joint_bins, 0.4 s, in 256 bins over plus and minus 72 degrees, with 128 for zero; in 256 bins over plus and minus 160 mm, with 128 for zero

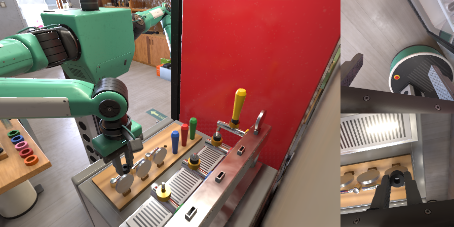R joints 103 72 -108 112 -88 83 -126, 508 -402 1036, -1 1 -100, -24 -97 -1, 23. L joints 39 100 -92 130 -123 46 -109, 245 481 832, 1 -1 -100, 48 -88 1, 110. Torso joints 703. Base. Camera 780 -648 1431, -39 74 -55, 88 47 -1

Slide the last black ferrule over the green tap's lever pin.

131 113 133 101 136 136 115 0 128 128 128 128 128 128 128 255 128 128 128 128
